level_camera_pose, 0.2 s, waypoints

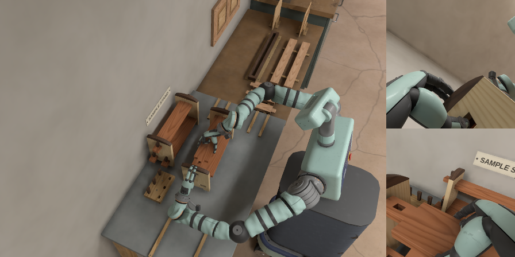R 27 1374 919, -20 86 -47, -92 0 39, 45, tips 12 0 105, 11 78 106, 5 38 53. L -28 1350 788, 39 -8 92, 3 100 8, 37, tips 13 -14 105, 18 -64 105, 4 -64 105. Base. Camera 2363, -2 80 60, 100 3 0
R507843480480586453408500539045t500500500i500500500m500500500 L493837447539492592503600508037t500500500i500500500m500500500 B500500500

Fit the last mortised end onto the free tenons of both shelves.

R507845479481587455408500539030t503539494i504462494m500500501 L493837447539491592503600508022t504463486i499524493m500512496
